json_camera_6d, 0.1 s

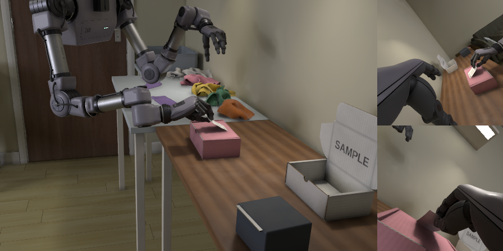R 67 -27 1315, 81 48 34, 56 -81 -17, 0, tips 15 40 124, 21 51 125, 5 52 125, -12 43 56, -28 40 51. L 102 -284 1560, 15 99 -5, -39 11 91, 96, tips 15 12 123, 26 -105 124, 5 -107 125, -11 -40 66, -27 -37 59. Base. Camera 508, 3 -95 -32
{"right": {"position": [0.067, -0.027, 1.315], "rotation": [-0.197, -0.327, 0.924, 0.557, -0.813, -0.169], "gripper": 0.000, "thumb": [0.015, 0.040, 0.124], "index": [0.021, 0.051, 0.125], "middle": [0.005, 0.052, 0.125], "ring": [-0.012, 0.043, 0.056], "little": [-0.028, 0.040, 0.051]}, "left": {"position": [0.102, -0.284, 1.560], "rotation": [-0.908, 0.114, -0.403, -0.392, 0.106, 0.914], "gripper": 0.096, "thumb": [0.015, 0.012, 0.123], "index": [0.026, -0.105, 0.124], "middle": [0.005, -0.107, 0.125], "ring": [-0.011, -0.040, 0.066], "little": [-0.027, -0.037, 0.059]}, "base": [0.000, 0.000, 0.000]}

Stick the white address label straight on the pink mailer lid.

{"right": {"position": [0.062, -0.017, 1.318], "rotation": [-0.198, -0.327, 0.924, 0.558, -0.813, -0.168], "gripper": 0.000, "thumb": [0.016, 0.050, 0.120], "index": [0.020, 0.042, 0.121], "middle": [0.005, 0.046, 0.123], "ring": [-0.012, 0.043, 0.056], "little": [-0.028, 0.040, 0.051]}, "left": {"position": [0.102, -0.284, 1.560], "rotation": [-0.908, 0.114, -0.403, -0.392, 0.106, 0.914], "gripper": 0.096, "thumb": [0.015, 0.012, 0.123], "index": [0.026, -0.105, 0.124], "middle": [0.005, -0.107, 0.126], "ring": [-0.012, -0.040, 0.065], "little": [-0.027, -0.038, 0.059]}, "base": [0.000, 0.000, 0.000]}
